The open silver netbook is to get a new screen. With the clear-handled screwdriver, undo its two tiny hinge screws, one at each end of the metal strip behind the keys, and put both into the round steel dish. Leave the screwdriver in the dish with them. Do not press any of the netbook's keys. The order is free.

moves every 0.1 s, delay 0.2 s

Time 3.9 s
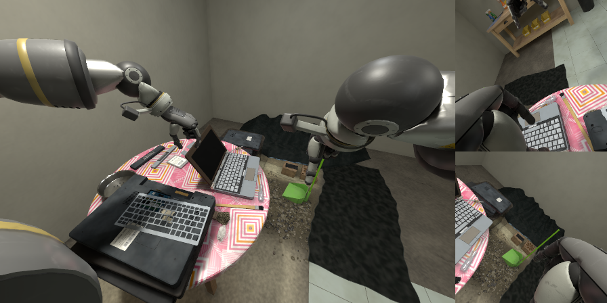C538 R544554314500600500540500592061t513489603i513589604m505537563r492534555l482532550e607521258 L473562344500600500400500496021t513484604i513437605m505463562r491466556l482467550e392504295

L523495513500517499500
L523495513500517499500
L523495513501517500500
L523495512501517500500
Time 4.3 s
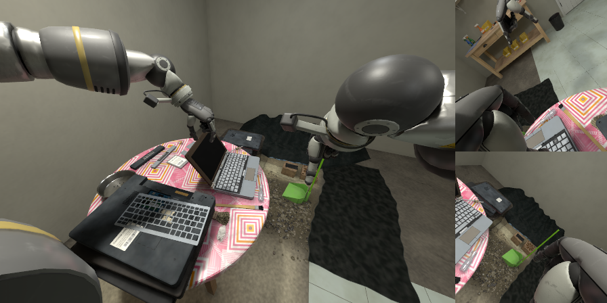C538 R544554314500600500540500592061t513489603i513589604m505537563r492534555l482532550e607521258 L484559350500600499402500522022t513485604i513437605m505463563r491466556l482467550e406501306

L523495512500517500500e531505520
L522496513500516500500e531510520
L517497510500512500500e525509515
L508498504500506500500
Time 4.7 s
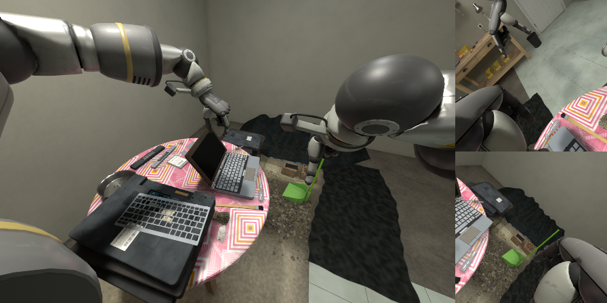C538 R544554314500600500540500592061t513489603i513589604m505537563r492534555l482532550e607521258 L494557355500600500411500546022t513485604i513437605m505463563r491466556l482467550e420502315

hold
hold
L500501501
hold
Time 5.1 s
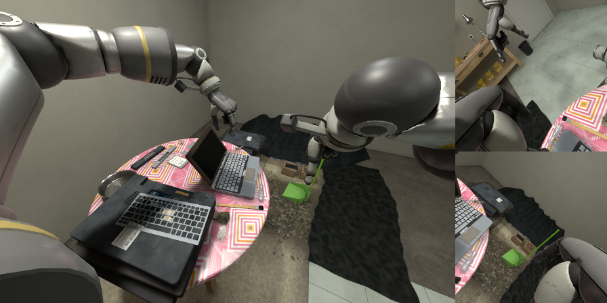C538 R545555315500600500540500592061t513489603i513589604m505537563r492534555l482532550e607521258 L496557357500600500414500551022t513485604i513437605m505463563r491466556l482467550e423504317

R499500500500501501500
R499502501499504503500
R498504503498506506500e499500502
R497506504498509508500e498499503
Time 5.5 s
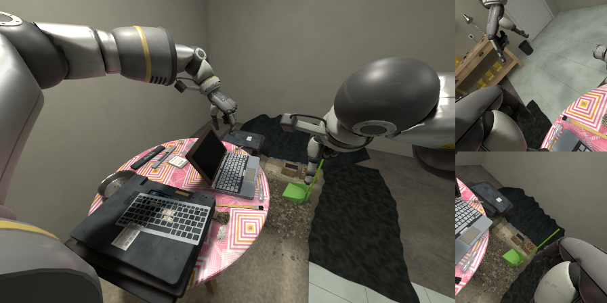C538 R544555315498600499542501591061t513489603i513589604m505537563r492534555l482532550e607521258 L496557357500600500414500551022t513485604i513437605m505463563r491466556l482467550e423504317

R496506505497512509500e497500504
R495507506496514511500e496500505
R495509507496517513500e496500505
R495511508495520514500e496501505
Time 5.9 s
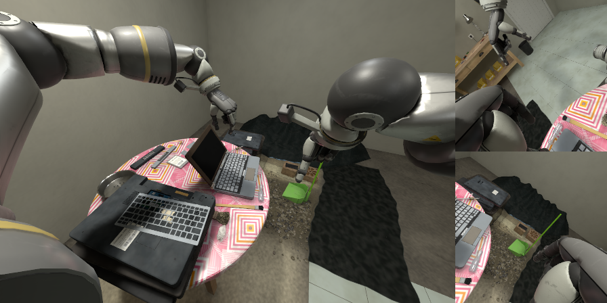C538 R542558317483599496556513582061t513489603i513589604m505537563r492534555l482532550e605521260 L496557357500600500414500551022t513485604i513437605m505463563r491466556l482467550e423504317

R494511509494523515500e494501506
R494511510493526516500e494501507
R494511511493529516500e494501507
R494512512492532516500e493501507
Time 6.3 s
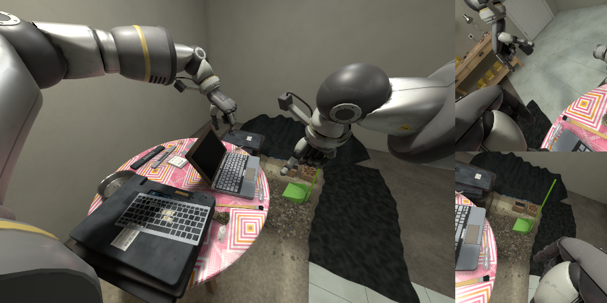C538 R539562321460592498575535556061t513489603i513589604m505537563r492534555l482532550e603521262 L496557357500600500414500551022t513485604i513437605m505463563r491466556l482467550e423504317

R495512513491535516500e493500507
R495512513490537516500e492501508
R497512514489539515500e492501508
R498512515488542514500e492501508
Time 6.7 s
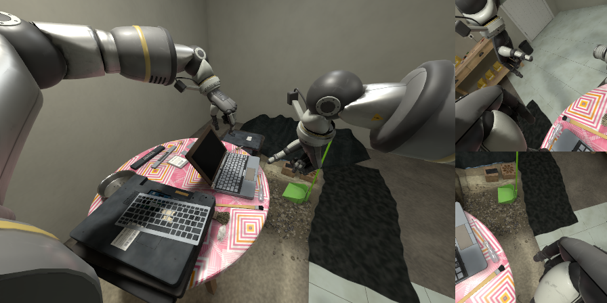C538 R535567327441580512581559507061t513489603i513589604m505537563r492534555l482532550e600522266 L496557357500600500414500551022t513485604i513437605m505463563r491466556l482467550e423504317

R498511515487544513500e491501508
R499511515486544512500e491501508
R500511515485545511500e491501508
R501510514484546510500e491501508
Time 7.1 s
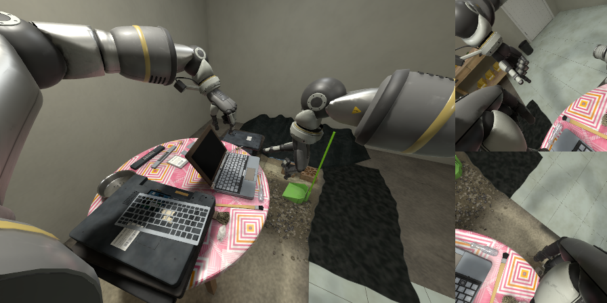C538 R535572334442573537551568447061t513489603i513589604m505537563r492534555l482532550e596522270 L496557357500600500414500551022t513485604i513437605m505463563r491466556l482467550e423504317

R501508514484546509500e491501507
R501507513483545509500e490502507
R501507513482545508500e491502507
R501506513482543508500e491501507
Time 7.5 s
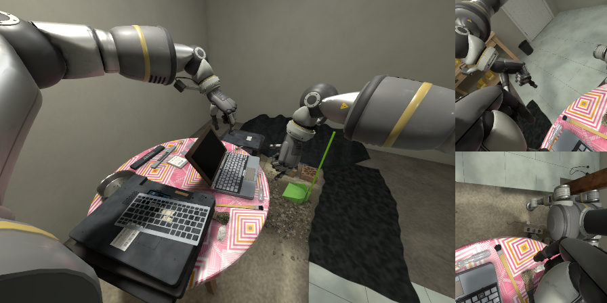C538 R536576341464577552491553415061t513489603i513589604m505537563r492534555l482532550e591523273 L496557357500600500414500551022t513485604i513437605m505463563r491466556l482467550e423504317

R501504513482542508500e491501506
R500501512482540507500e491501506
R500501511482538507500e491502506
R500501513483535507500e492502505
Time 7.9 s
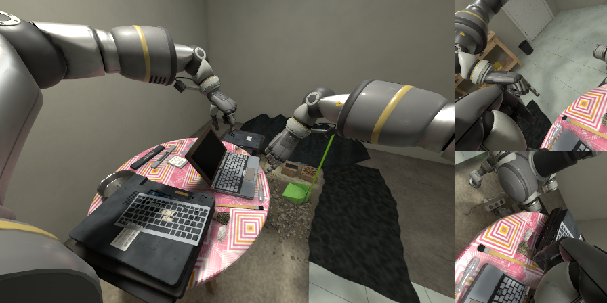C538 R536579346487589544434525429061t513489603i513589604m505537563r492534555l482532550e587523276 L496557357500600500414500551022t513485604i513437605m505463563r491466556l482467550e423504317

R500499513484533507500e493501505
R499497511485530507500e493501504
R500496511486527507500e494500504
R499496511487524507500e494501504
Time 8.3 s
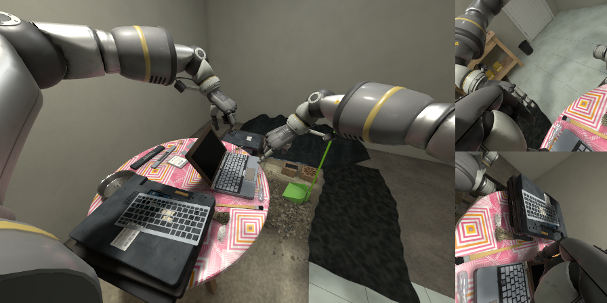C538 R536579351495597524405503468061t513489603i513589604m505537563r492534555l482532550e583524278 L496557357500600500414500551022t513485604i513437605m505463563r491466556l482467550e423504317

R499497510488521506500e495501503
R500496509490518505500e496500502
R500496507492515505500e497500501
R499497506494512504500e497501501
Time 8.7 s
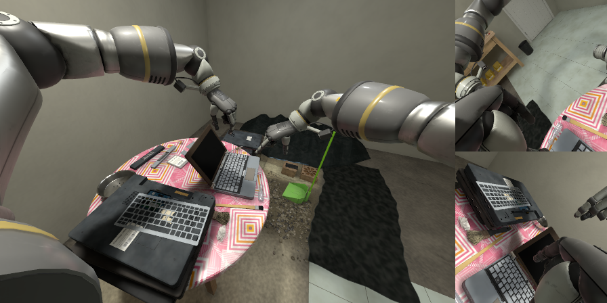C538 R536577355491599508400491502061t513489603i513589604m505537563r492534555l482532550e581524279 L496557356500600500414500551022t513485604i513437605m505463563r491466556l482467550e423504317

R500499505496509503500
R500499503497505502500
hold
hold
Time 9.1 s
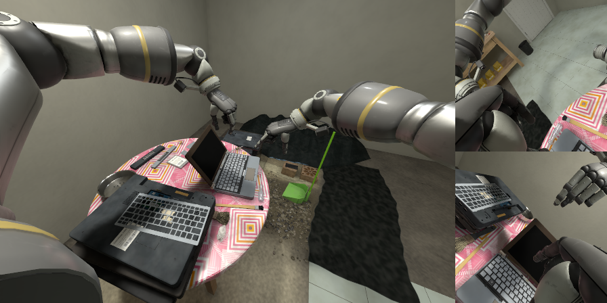C538 R536576357487599502402487516061t513489603i513589604m505537563r492534555l482532550e580525280 L496557357500600500414500551022t513485604i513437605m505463563r491466556l482467550e423504317

hold
R501501500 L500499500
R500505500e504504501 L500498500
R500509501e508509502 Le497503501
R501512501499501500500e511512503 L500500500e495506502
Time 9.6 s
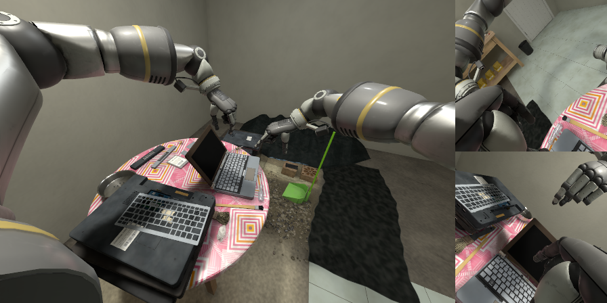C538 R536576357487599502402487516061t513489603i513589604m505537563r492534555l482532550e580525280 L496556356500600500414500551022t513485604i513437605m505463563r491466556l482467550e423504317

R500513501e514513503 L500498500e494507503
R499514500e516515504 Le494509503
R500517500e517518505 Le494512504
R501518500e518519506 Le494514505
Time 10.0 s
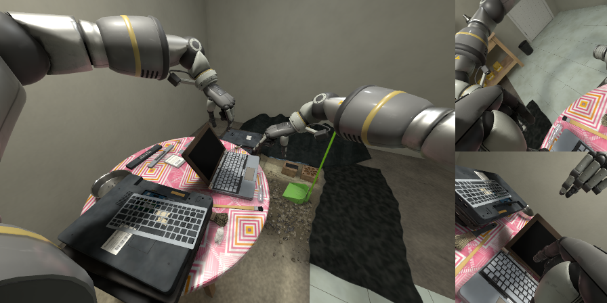C538 R533577352487599501402487517061t513489603i513589604m505537563r492534555l482532550e584526277 L493550351500600500414500551022t513485604i513437605m505463563r491466556l482467550e419501313

R500519500e518520506 Le494515505
R500519500e517521506 Le495516505
R500519500e515521506 Le496517505
R500519500e514521506 Le496516505
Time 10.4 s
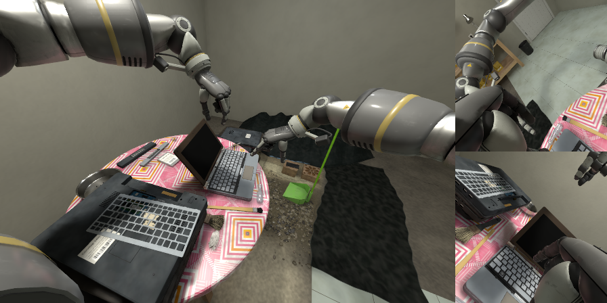C538 R530576344487599501402487517061t513489603i513589604m505537563r492534555l482532550e588525272 L490540344500600500414500551022t513485604i513437605m505463563r491466556l482467550e413498308

R499518499e513521506 Le497516505
R500518499e512521505 L500500500e498516505
R500517500e510520505 Le499515504
R500516500e510520505 L500500500e500515504
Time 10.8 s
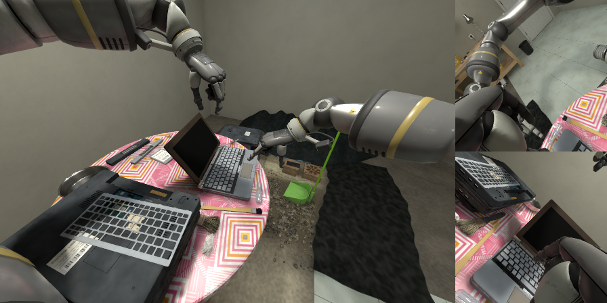C538 R528575338487599501402487517061t513489603i513589604m505537563r492534555l482532550e591524268 L487530337500600500414500551022t513485604i513437605m505463563r491466556l482467550e409496304

R500514500e510520505 Le500516505
R500512500e509518504 L500501501e500515504
R500509500e506514502 L500500500e500511503
R500506499e504511501 L500500499e500508502
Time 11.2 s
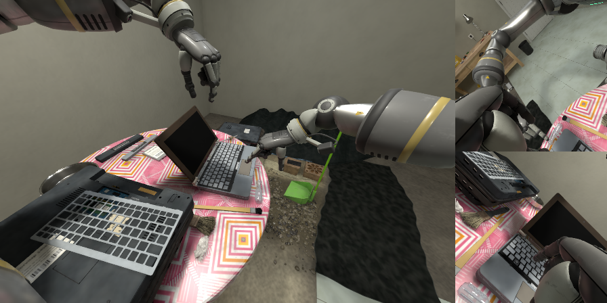C538 R525572333487599501402487517061t513489603i513589604m505537563r492534555l482532550e593523264 L485521332500600500414500551022t513485604i513437605m505463563r491466556l482467550e407493300

R500505499501499500500e503509501 Le501505501
Re502508501
hold
hold
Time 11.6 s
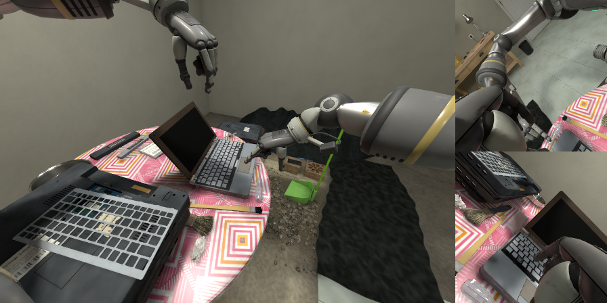C538 R525570331487599502402487516061t513489603i513589604m505537563r492534555l482532550e594524263 L485518331500600500414500551022t513485604i513437605m505463563r491466556l482467550e406492299

hold
hold
R500501500
R499503500t500503501i500498501
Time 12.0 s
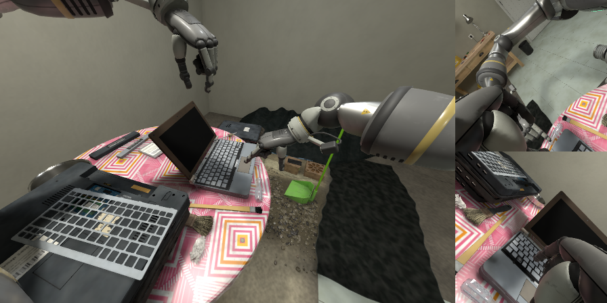C538 R525570331487599502402487517061t513489603i513589604m505537563r492534555l482532550e594524263 L485518331500600500414500551022t513485604i513437605m505463563r491466556l482467550e406492300

R500512500t500506501i500494501
R500520500t500509501i500491501
R500518500t500510501i500490501
R500513500t500511500i500491499
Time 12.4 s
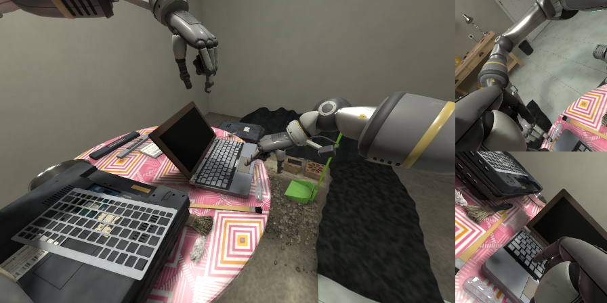C538 R525575331487599502402487517052t513495604i513583606m505537563r492534555l482532550e594527263 L485518331500600500414500551022t513485604i513437605m505463563r491466556l482467550e406492300

R500510500500501499500t500511500i500491499
R500508500t500510500i500490500
R500504500500500500500t500510500i500490500
R500502500t500510500i500489500
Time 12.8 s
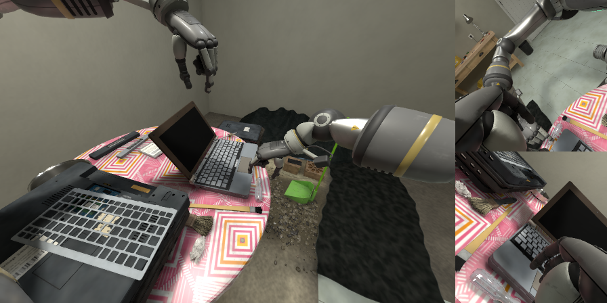C538 R525580331488599502402488517033t513508605i513571605m505537563r492534555l482532550e594529264 L485518331500600500414500551022t513485604i513437605m505463563r491466556l482467550e406492300

Rt500508500i500490500
Rt500508500i500495500
Rt500503500i500496500
Rt500504500
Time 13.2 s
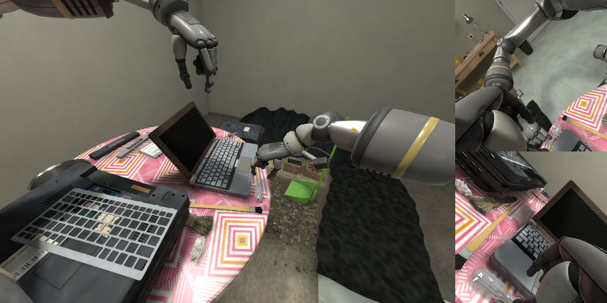C538 R525580331488599502402487517018t513518605i513559605m505537563r492534555l482532550e594529264 L485518331500600500414500551022t513485604i513437605m505463563r491466556l482467550e406492300

R500501500t500507498i500491498m500500499l500501499
R499504499t500502500i500499500
R499506499
hold
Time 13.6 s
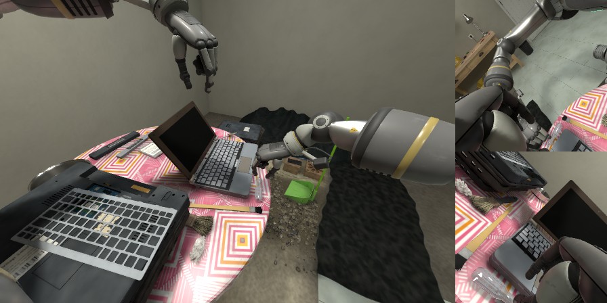C538 R525581331488599502402487517009t513524604i513553604m505537562r492534555l482533550e594530264 L485518331500600500414500551022t513485604i513437605m505463563r491466556l482467550e406492300

R500501500m500500501l501500501
Ri499501500
hold
R500505500
R499516499500499501500
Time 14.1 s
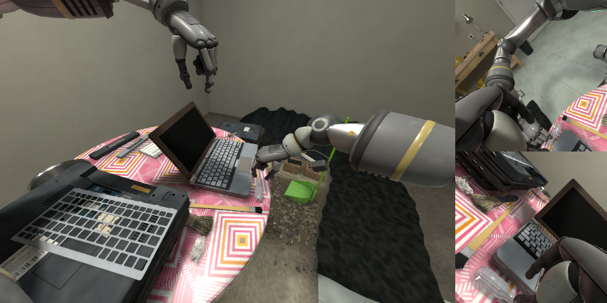C538 R524582331488599502402487517013t513522605i513557605m505537563r492534555l482533550e594530264 L485518331500600500414500551022t513485604i513437605m505463563r491466556l482467550e406492300

R499523499
R499521500
R499513500
R500506500
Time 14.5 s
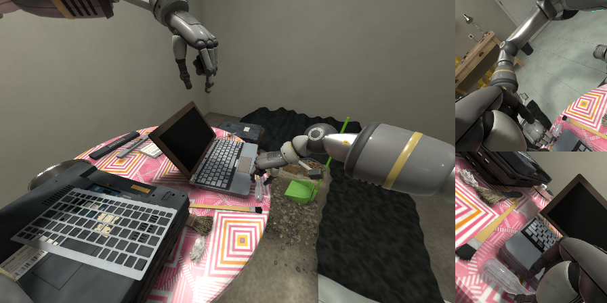C538 R524590330487599502402486516012t513522605i513556605m505537563r492534555l483533550e593535264 L485518331500600500414500551022t513485604i513437605m505463563r491466556l482467550e406492300

hold
R499504500500500499500i500503501
hold
Ri500504501
